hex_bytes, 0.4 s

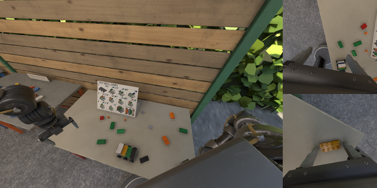R 285 796 78, 1 100 0, 41 0 -91, 84. L -419 521 218, 0 100 0, 63 0 78, 110. Base. Camera 816, 0 70 72, 100 0 0

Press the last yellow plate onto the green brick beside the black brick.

8017F983C8008008003D5800800800800800800000800800800
